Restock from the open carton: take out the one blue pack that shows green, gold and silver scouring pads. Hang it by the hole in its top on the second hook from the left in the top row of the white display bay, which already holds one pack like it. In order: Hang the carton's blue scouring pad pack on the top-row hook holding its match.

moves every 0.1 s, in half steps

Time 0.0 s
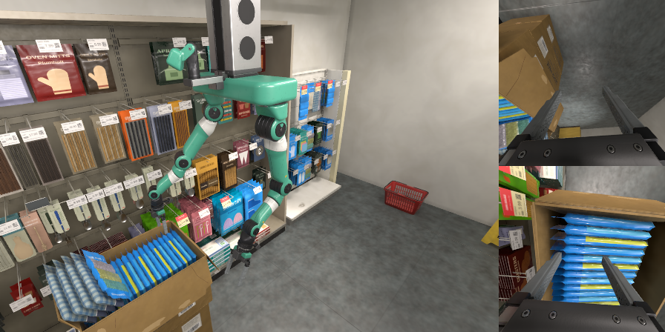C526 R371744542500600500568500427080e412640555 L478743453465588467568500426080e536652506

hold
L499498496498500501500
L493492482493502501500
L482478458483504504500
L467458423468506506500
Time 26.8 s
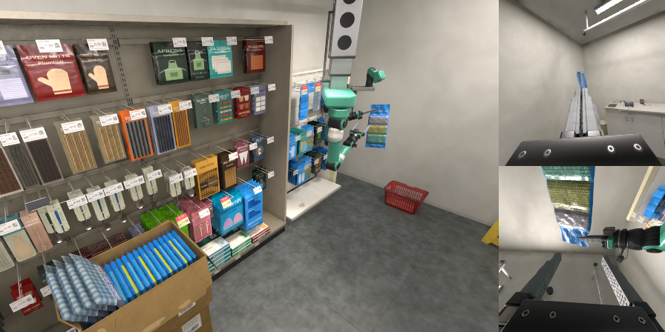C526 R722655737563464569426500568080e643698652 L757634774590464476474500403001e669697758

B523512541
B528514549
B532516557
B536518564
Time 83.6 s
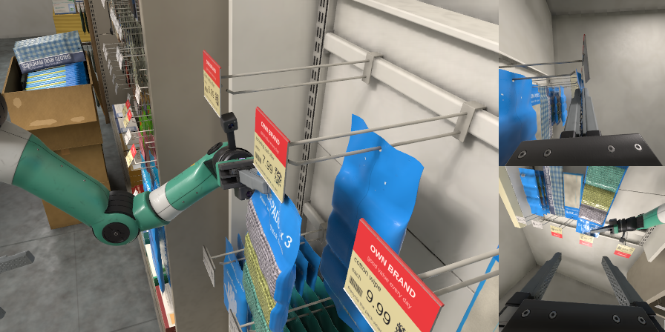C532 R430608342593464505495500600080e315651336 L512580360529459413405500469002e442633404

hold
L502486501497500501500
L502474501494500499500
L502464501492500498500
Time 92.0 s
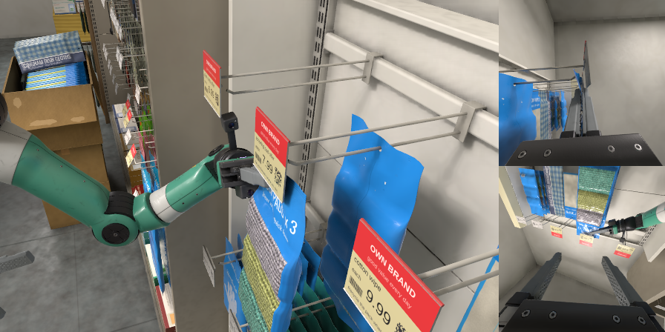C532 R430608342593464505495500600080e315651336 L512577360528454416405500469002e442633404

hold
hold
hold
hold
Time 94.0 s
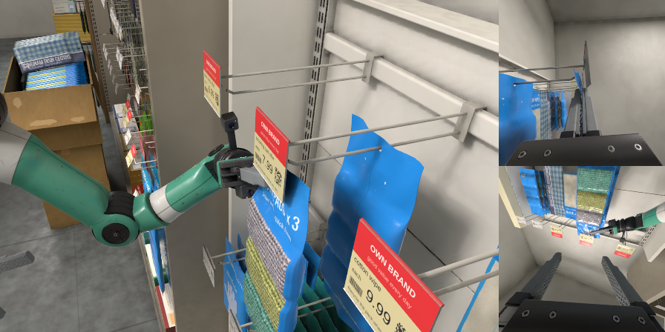C532 R430608342593464505495500600080e315651336 L512577360528454416405500469002e442633404

hold
hold
hold
hold
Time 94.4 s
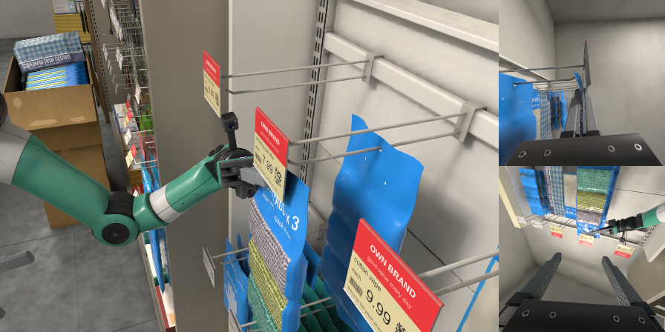C532 R430608342593464505495500600080e315651336 L512577360528454416405500469002e442633404

hold
hold
hold
hold
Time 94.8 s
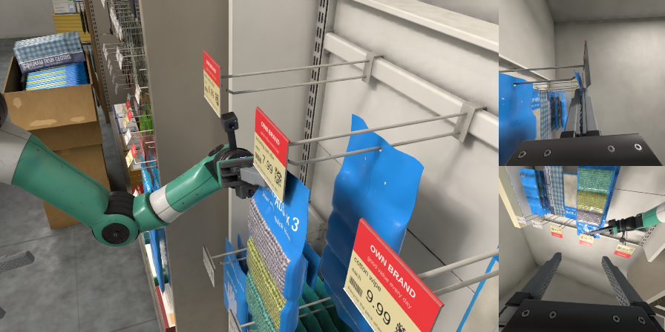C532 R430608342593464505495500600080e315651336 L512577360528454416405500469001e442633404

hold
hold
hold
hold
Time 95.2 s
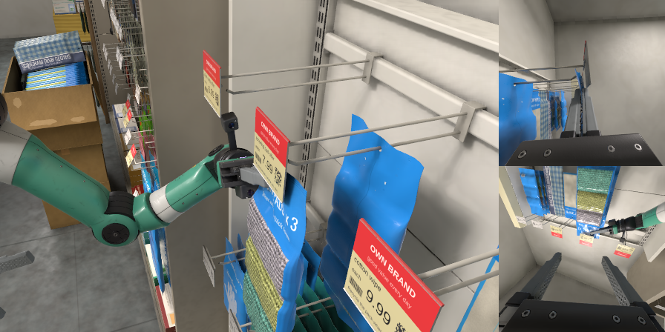C532 R430608342593464505495500600080e315651336 L512577360528454416405500469001e442633404

hold
hold
hold
hold
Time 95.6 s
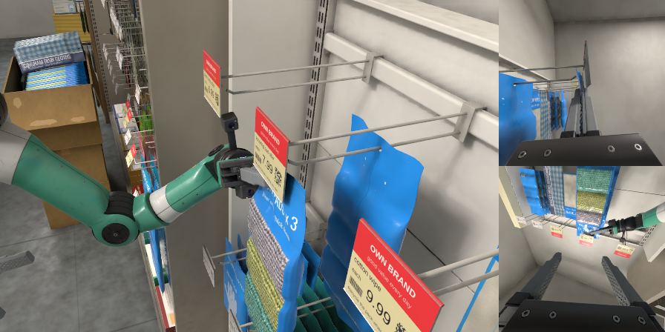C532 R430608342593464505495500600080e315651336 L512577360528454416405500469001e442633404

hold
hold
hold
hold
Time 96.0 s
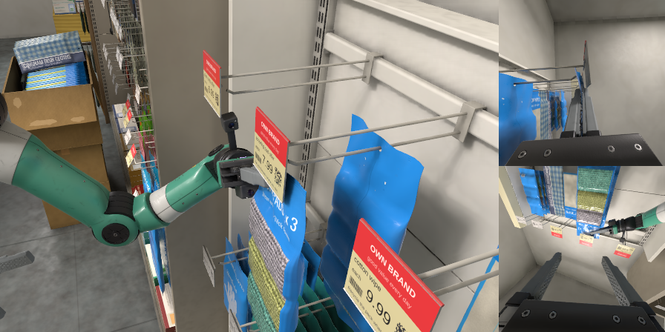C532 R430608342593464505495500600080e315651336 L512577360528454416405500469002e442633404

hold
hold
hold
hold
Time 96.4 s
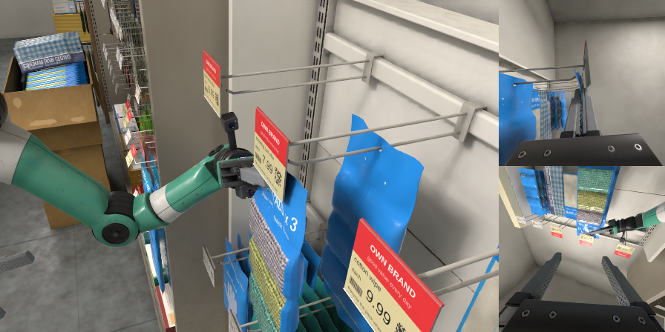C532 R430608342593464505495500600080e315651336 L512577360528454416405500469002e442633404

hold
hold
hold
hold
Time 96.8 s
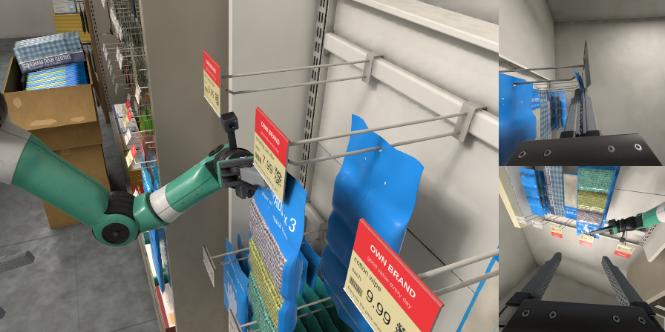C532 R430608342593464505495500600080e315651336 L512577360528454416405500469002e442633404

hold
hold
hold
hold
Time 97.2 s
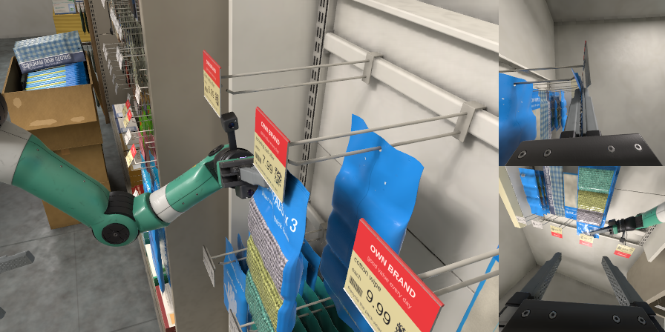C532 R430608342593464505495500600080e315651336 L512577360528454416405500469002e442633404

hold
hold
hold
hold
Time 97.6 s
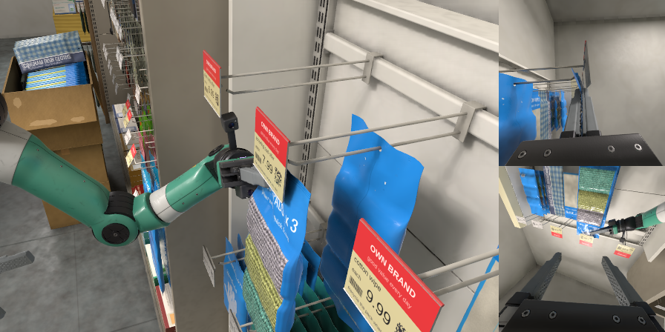C532 R430608342593464505495500600080e315651336 L512577360528454416405500469002e442633404

hold
hold
hold
hold
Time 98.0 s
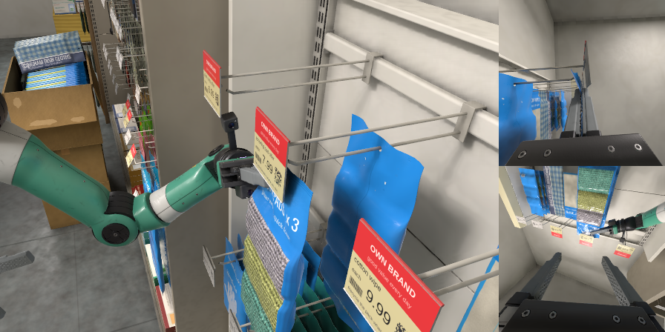C532 R430608342593464505495500600080e315651336 L512577360528454416405500469002e442633404

hold
hold
hold
hold
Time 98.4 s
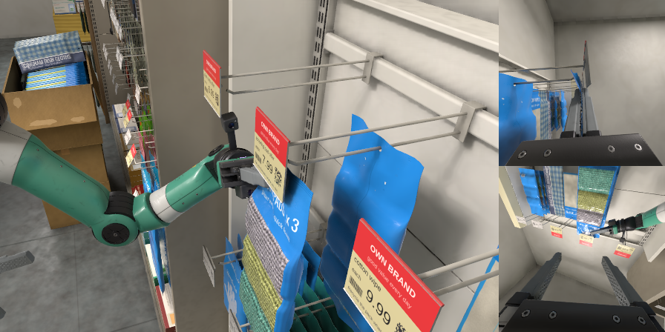C532 R430608342593464505495500600080e315651336 L512577360528454416405500469002e442633404

hold
hold
hold
hold
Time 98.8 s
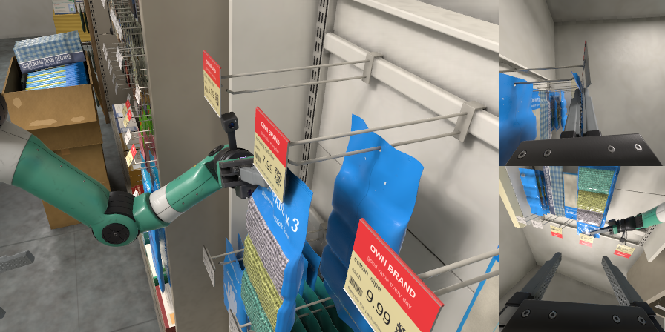C532 R430608342593464505495500600080e315651336 L512577360528454416405500469002e442633404

hold
hold
hold
hold
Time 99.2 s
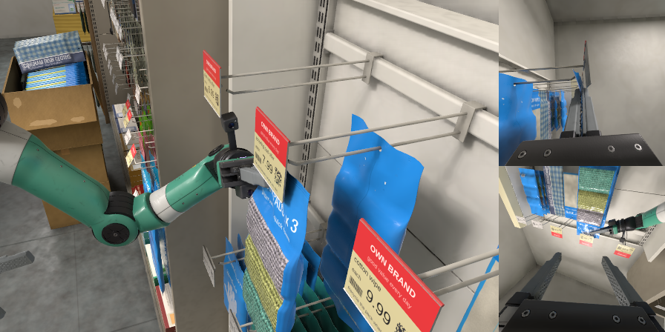C532 R430608342593464505495500600080e315651336 L512577360528454416405500469002e442633404

hold
hold
hold
L501490498
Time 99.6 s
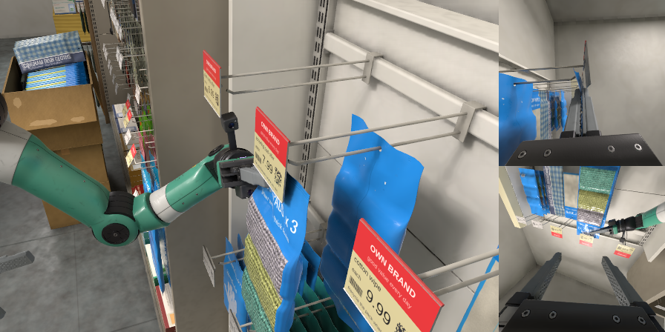C532 R430608342593464505495500600080e315651336 L512577360528454416405500469002e442633404

L501482494
L501476494
L502476496
L504482500
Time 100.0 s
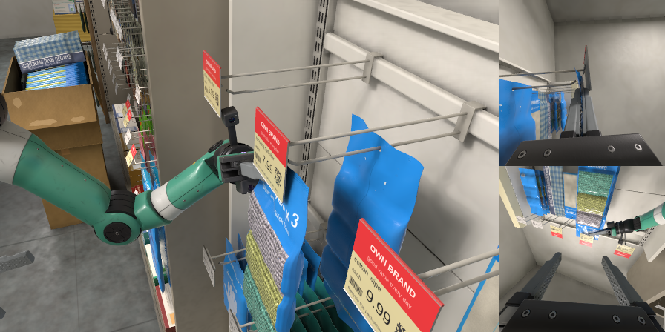C532 R430608342593464505495500600080e315651336 L512574359528454416405500469002e443632404

L505488503
L509494505
L511498506
L513502505
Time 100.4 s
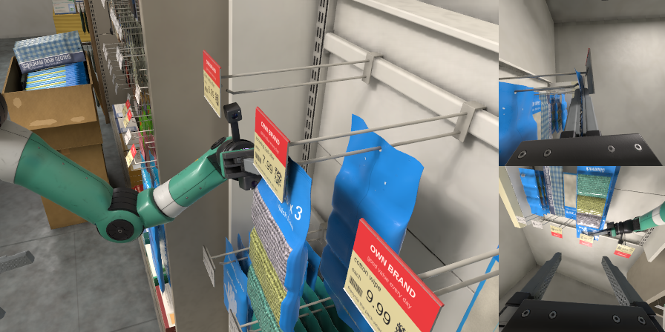C532 R430608342593464505495500600080e315651336 L514573360528454416405500469002e445631404

L513504505
L515506506
L517508507
L521508507
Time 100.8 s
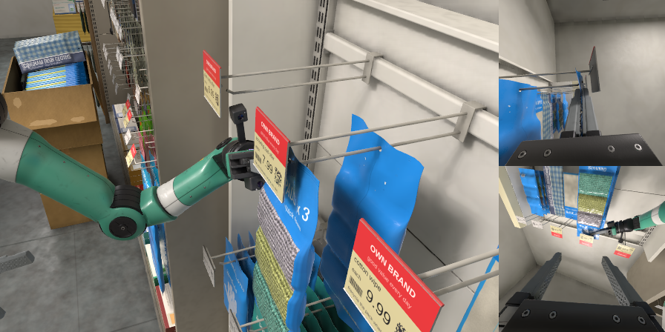C532 R430608343593464505495500600080e315651336 L516574361528454416405500469002e446630405

L525506509
L530504512500498500500
L532500513
L532500513
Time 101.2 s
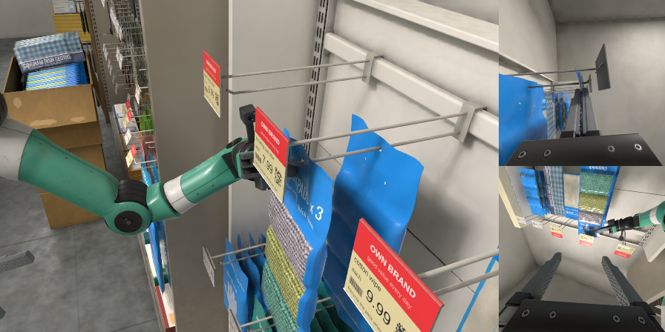C532 R430608343593464505495500600080e315651336 L521575362528454416405500468002e448627405

L530500512
L525500509
L517500507
hold
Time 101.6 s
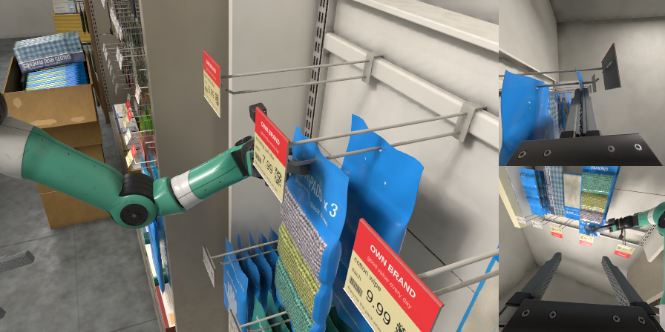C532 R430608342593464505495500600080e315651336 L524575364528454416405500468002e451624406

hold
hold
hold
hold
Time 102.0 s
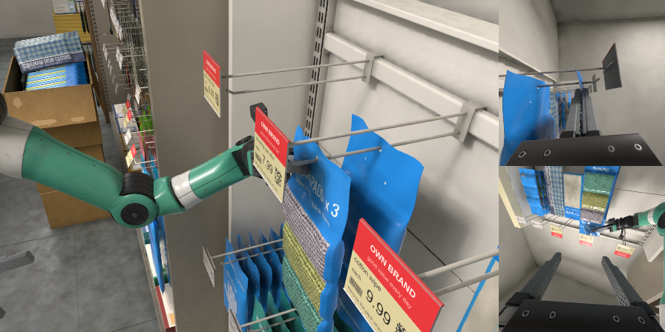C532 R430608342593464505495500600080e315651336 L524575364529454416405500468002e451623407

hold
hold
hold
L500502500500500500524
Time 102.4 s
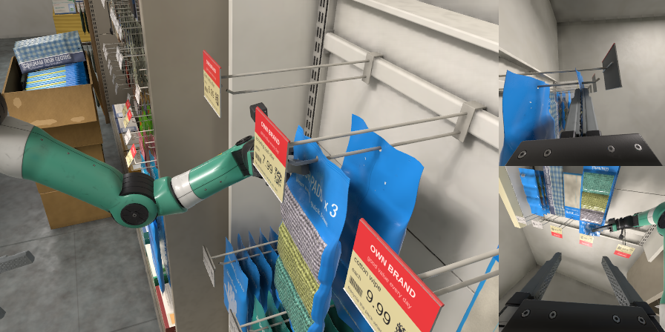C532 R430608342593464505495500600080e315651336 L524575364529454416405500468002e451623407

L500504500
hold
hold
L500502500
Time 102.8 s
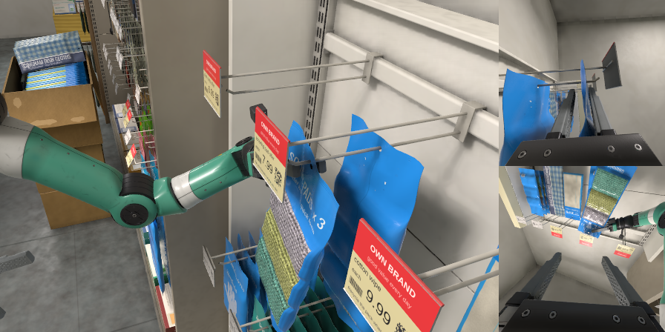C532 R430608342593464505495500600080e315651336 L524575364529454416405500468026e451624406

hold
hold
hold
hold
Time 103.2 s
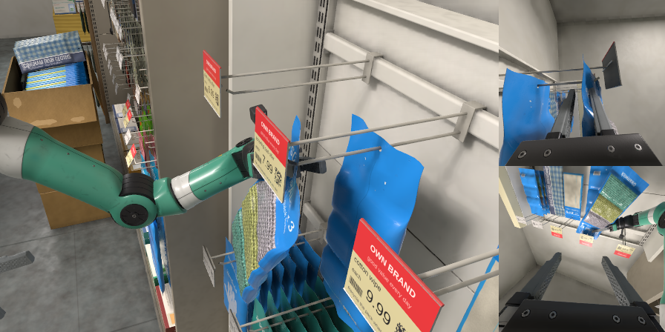C532 R430608342593464505495500600080e315651336 L524575364529454416405500468026e451624406

hold
hold
hold
hold
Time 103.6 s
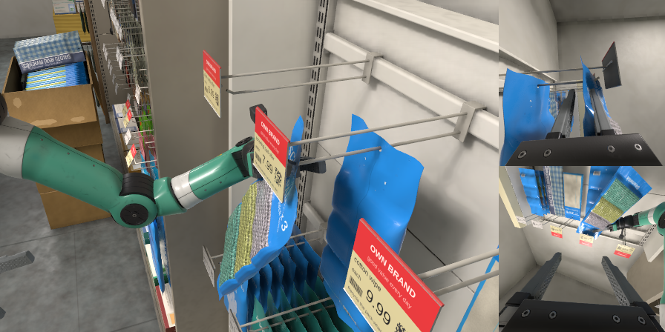C532 R430608342593464505495500600080e315651336 L524575364528454416405500468026e451624407

hold
hold
hold
L508500502
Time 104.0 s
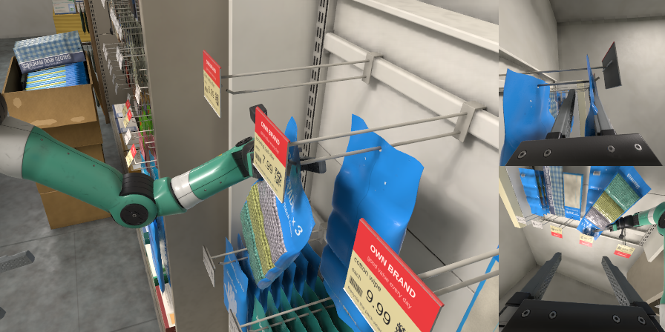C532 R430608343593464505495500600080e315651336 L524575364528454416405500468026e451624407

L513500505
L523500508
L528500511
L532500513
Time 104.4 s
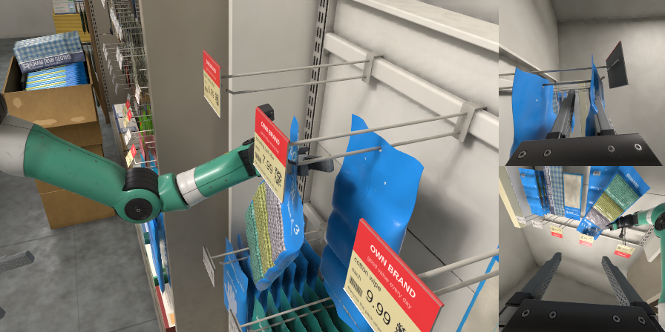C532 R430608343593464505495500600080e315651336 L528575365528454416405500468026e453621407

L531500514
L528502515
L522504519500500500500
L515508519
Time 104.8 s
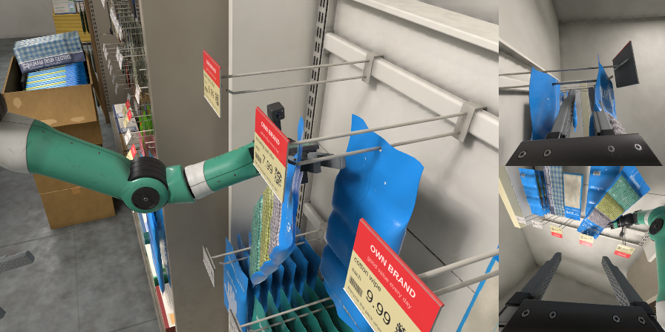C532 R430608342593464505495500600080e315651336 L532575368528454416405500468026e457616409

L506510522
L498512524
L495514527
L491516529
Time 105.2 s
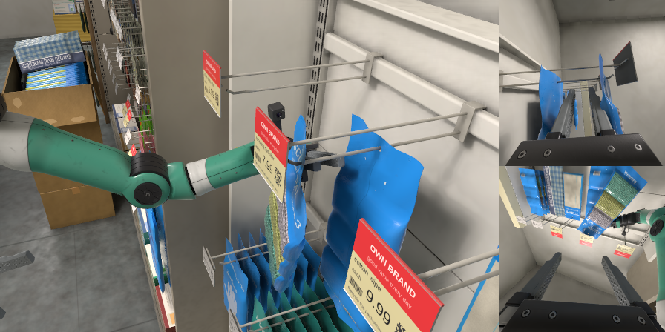C532 R430608342593464505495500600080e315651336 L532577372528454416405500468026e457614410

L490518531
L489516528
L491518529
L490518531
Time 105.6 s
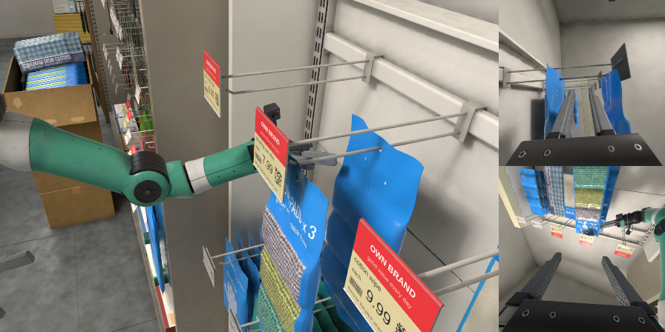C532 R430608343593464505495500600080e315651336 L530580376528454416405500468026e456615413

L489518533
L488518535
L487518536
L488518535
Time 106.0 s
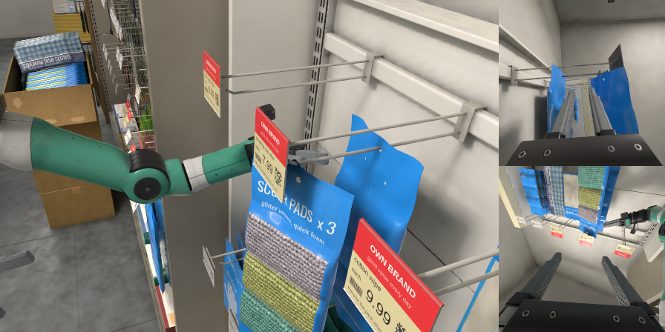C532 R430608343593464505495500600080e315651336 L529583382528454416405500468026e455616416

L489518533
L491516529
L492512523
L496508516
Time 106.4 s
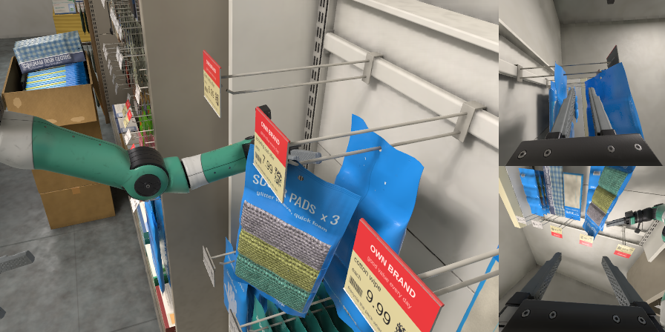C532 R430608343593464505495500600080e315651336 L527585386528454416405500468026e454616418

hold
hold
L500500500
hold
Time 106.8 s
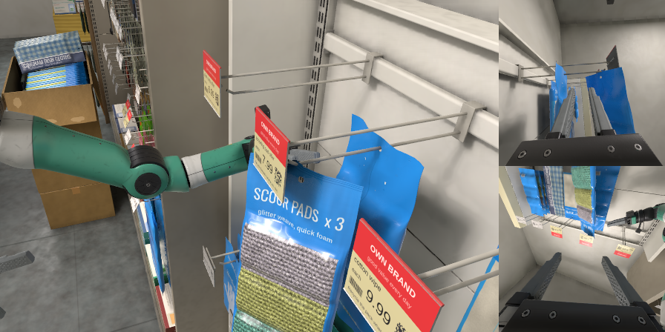C532 R430608342593464505495500600080e315651336 L527586387528454416405500468026e454615419

hold
hold
hold
hold
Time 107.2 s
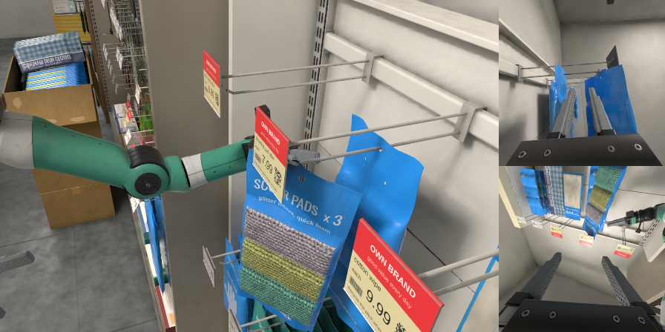C532 R430608342593464505495500600080e315651336 L527586387528454416405500468026e454615419

hold
hold
hold
hold
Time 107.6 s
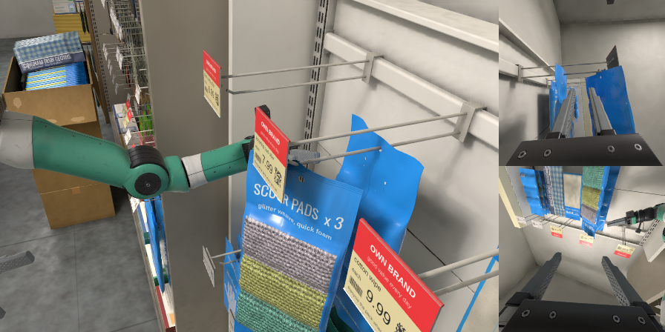C532 R430608342593464505495500600080e315651336 L527586387528454416405500468026e454615419

hold
hold
hold
hold
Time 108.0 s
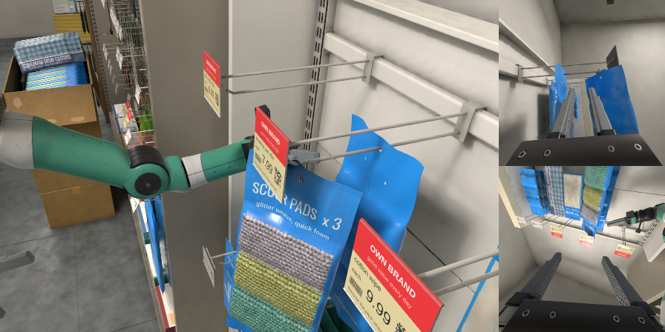C532 R430608342593464505495500600080e315651336 L527586387528454416405500468026e454615419

hold
hold
hold
hold
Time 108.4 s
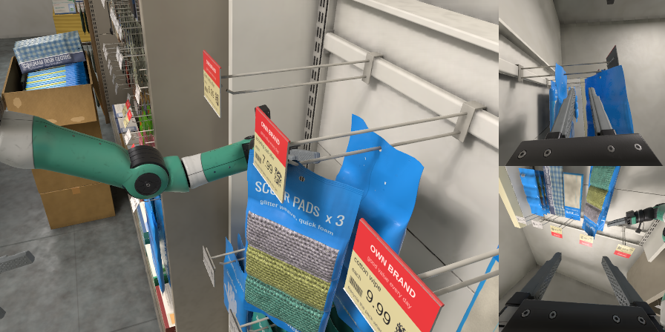C532 R430608342593464505495500600080e315651336 L527586387528454416405500468026e454615419

hold
hold
hold
hold
